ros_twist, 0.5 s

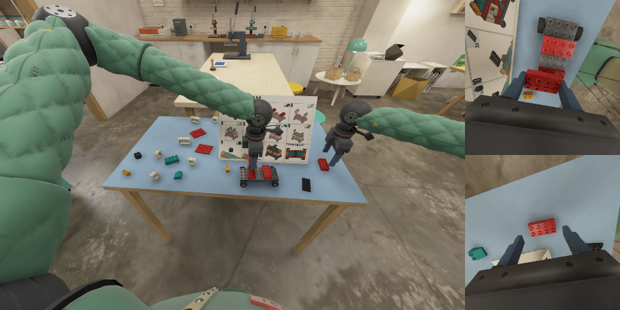R 677 -363 63, 0 0 -100, -100 3 0, 78. L 590 -27 91, 0 0 -100, -100 -7 0, 63. Base. Head 6 43. Camera 144 5 540, 72 8 -69, 11 -99 0

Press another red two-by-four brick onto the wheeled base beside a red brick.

right_twist: {linear: {x: 0.001, y: -0.002, z: -0.001}, angular: {x: 0.00, y: 0.00, z: 0.00}}
right_gripper: {position: 0.078}
left_twist: {linear: {x: -0.018, y: -0.167, z: -0.017}, angular: {x: 0.00, y: -0.01, z: 0.07}}
left_gripper: {position: 0.053}
cmd_vel: {linear: {x: 0.000, y: 0.000}, angular: {z: 0.000}}
head: {pan: 0.00, tilt: 0.00}
